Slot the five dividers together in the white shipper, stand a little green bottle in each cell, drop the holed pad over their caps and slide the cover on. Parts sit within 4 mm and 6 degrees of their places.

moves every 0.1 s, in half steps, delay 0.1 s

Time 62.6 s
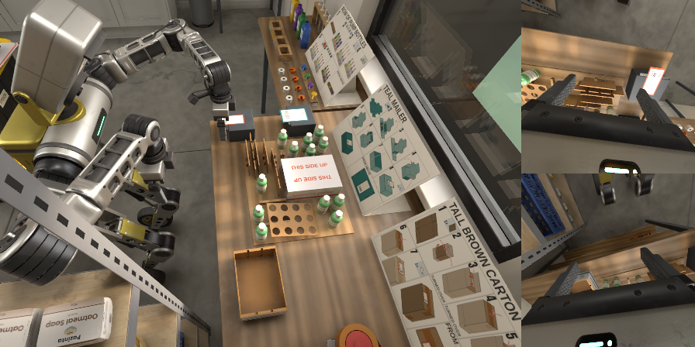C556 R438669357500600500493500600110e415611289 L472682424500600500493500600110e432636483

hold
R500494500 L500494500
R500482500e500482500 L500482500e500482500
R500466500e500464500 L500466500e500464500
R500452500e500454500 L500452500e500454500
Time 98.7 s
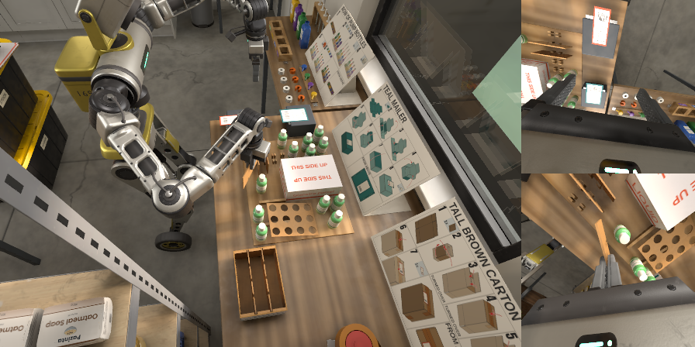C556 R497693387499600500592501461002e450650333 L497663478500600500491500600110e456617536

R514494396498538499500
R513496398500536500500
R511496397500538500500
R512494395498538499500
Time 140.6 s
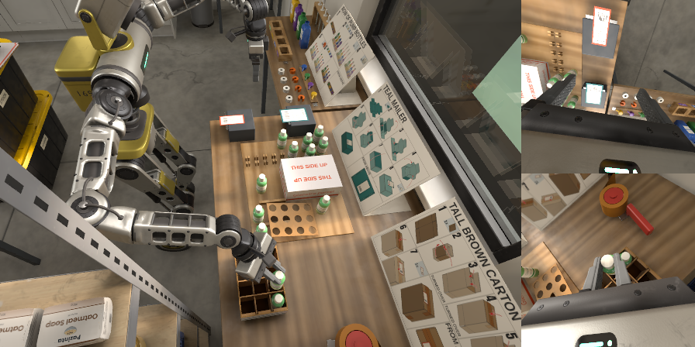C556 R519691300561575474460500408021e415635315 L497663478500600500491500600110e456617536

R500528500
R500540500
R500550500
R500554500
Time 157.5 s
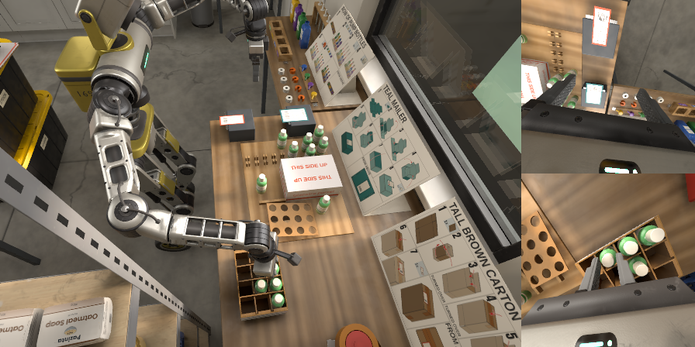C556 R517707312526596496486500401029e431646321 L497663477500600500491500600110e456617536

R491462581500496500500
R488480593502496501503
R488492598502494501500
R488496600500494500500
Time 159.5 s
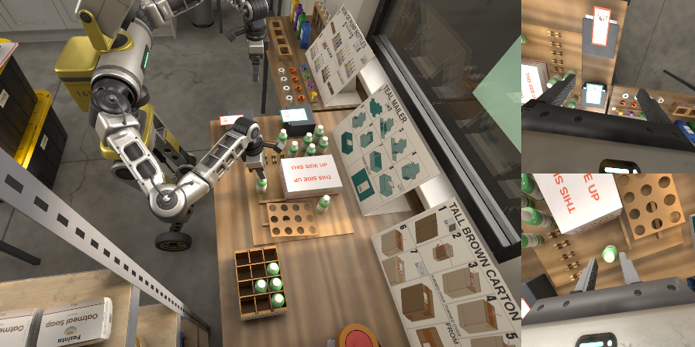C556 R507700390526597500500500400039e448654333 L497663478500600500491500600110e456617536

R500534500
R500540500
R500538500
R500530500
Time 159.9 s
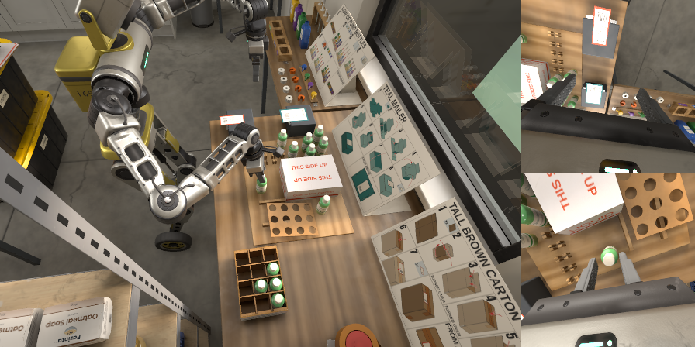C556 R508707389526597500500500400039e448656333 L497663478500600500491500600110e456617536

R500520500
R500510500
R500506500
hold
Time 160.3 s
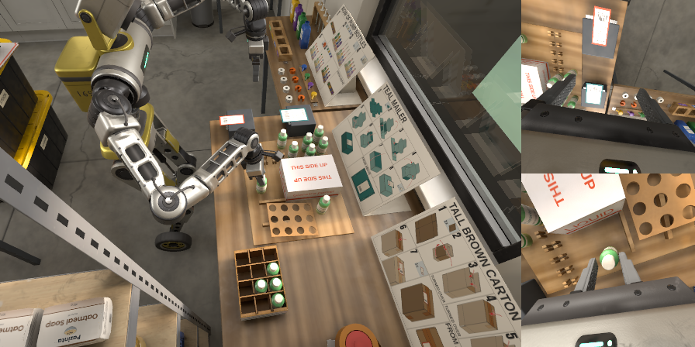C556 R507711390526597500500500400039e447658334 L497663478500600500491500600110e456617536

hold
R500500500500500500476
hold
hold
hold
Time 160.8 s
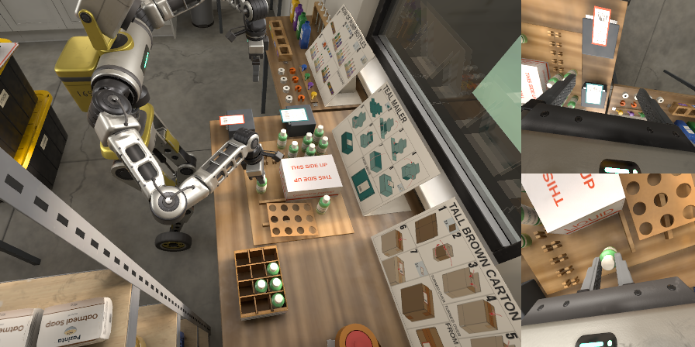C556 R507711389526597500500500400021e447658334 L497663478500600500491500600110e456617536

R500494500
R500466500500500500493
R500434496500500500504
R500424469500508500500
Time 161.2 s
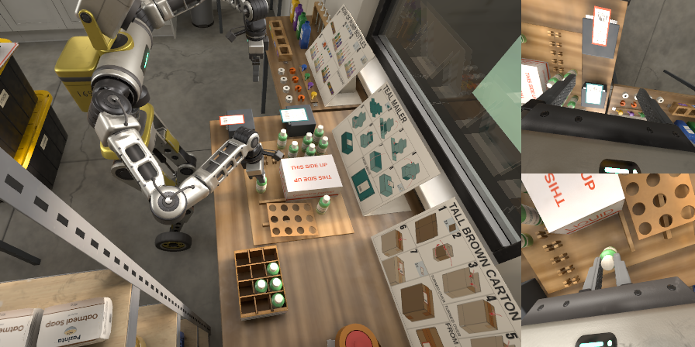C556 R508708389526597500500500400021e447657334 L497663477500600500491500600110e456617536

R501432437500516500500
R502452415500520500500
R503468402500522500500
R502478396500522500500
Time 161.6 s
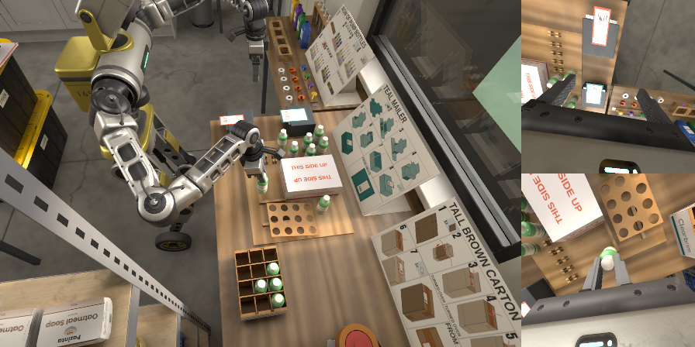C556 R508694378526596498490500400021e443650328 L497663477500600500491500600110e456617536

R503482394500520500500
R503484394499520502500
R503484394500520500500
R503484394498520499500
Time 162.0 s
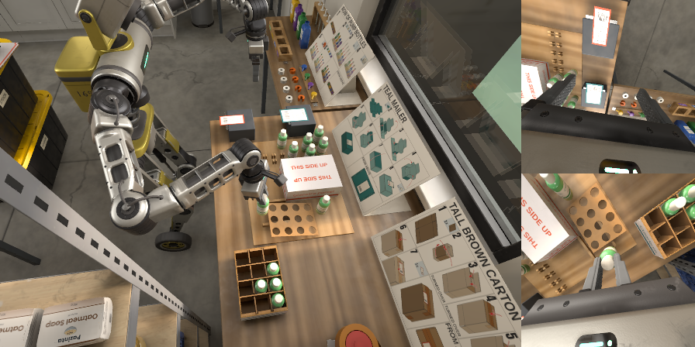C556 R508689355525597494475500403021e433644321 L497663477500600500491500600110e456617536

R503484394498522499500
R502484396500522500500
R502484396500520500500
R503482394498520499500
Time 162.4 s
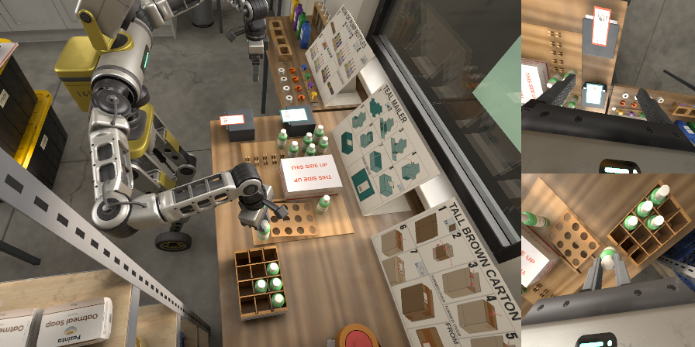C556 R509686331524597490460500409021e426640318 L497663478500600500491500600110e456617536

R503482394498522499500
R502484396500522500500
R502488396500520500500
R501504398498518499500
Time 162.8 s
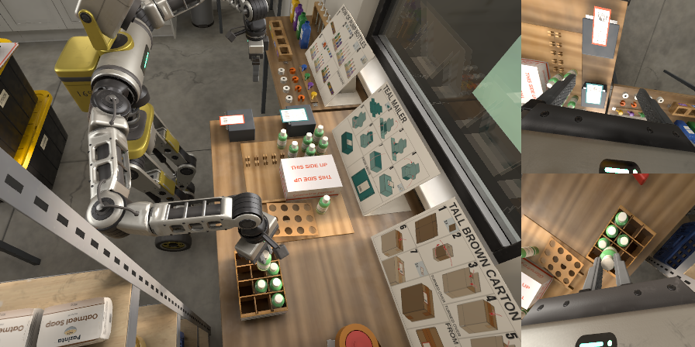C556 R509683308522597486446501416021e426639318 L497663478500600500491500600110e456617536

R503522406497516501500
R503536437
R502542469
R500532488498500499500
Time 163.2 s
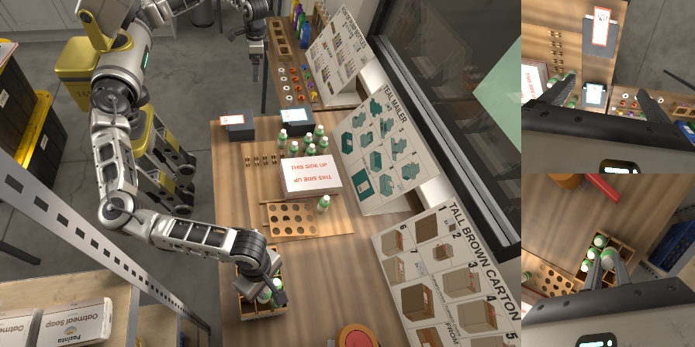C556 R510686289520597484437500423021e430641320 L497663477500600500491500600110e456617536

R499516497e497494498
R500506500e498494499
hold
hold
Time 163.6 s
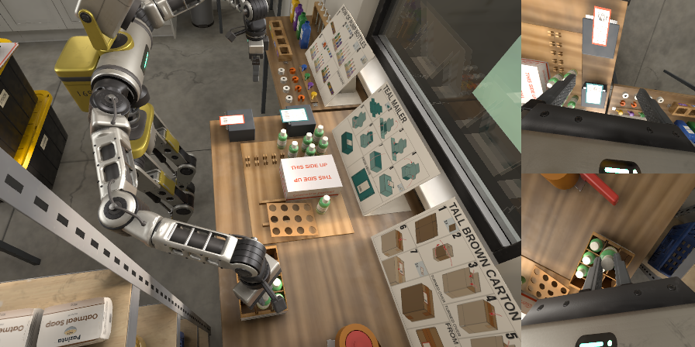C556 R510691287521596483437500423021e430641320 L497663478500600500491500600110e456617536

hold
R501506503
R500514504502500501500
R501522503
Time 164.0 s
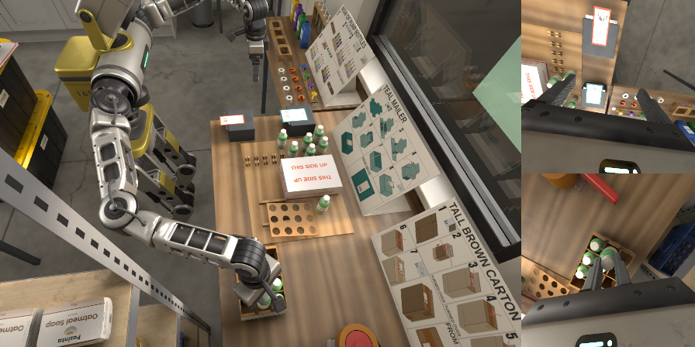C556 R510692288520596483437500423021e430641320 L497663478500600500491500600110e456617536

R500528500
R500540500
R500550500
R500554500
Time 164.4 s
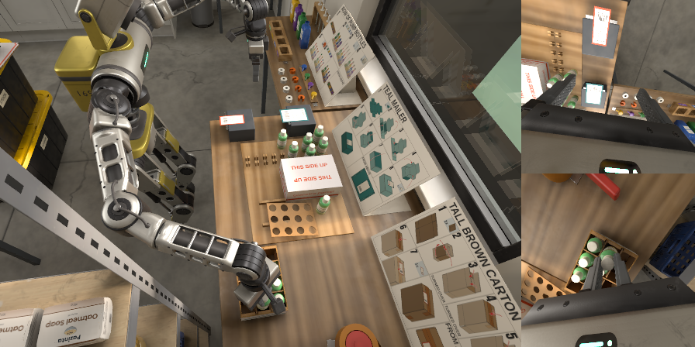C556 R510700288520597484437500423021e430643320 L497663478500600500491500600110e456617536

R500552500
R500544500
R500534500
R499518502
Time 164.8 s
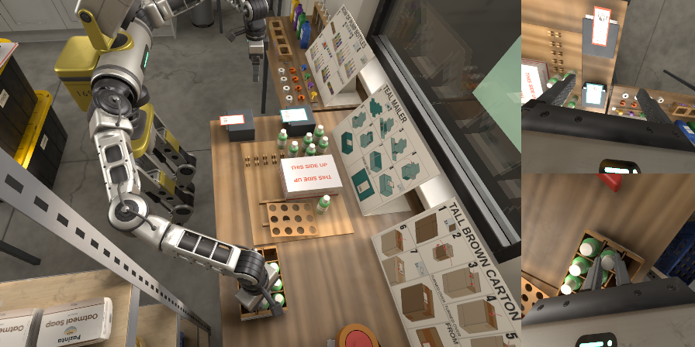C556 R510710288520597484437500423021e432646321 L497663477500600500491500600110e456617536

hold
hold
hold
R501500498500500500510
R501498498500500500508
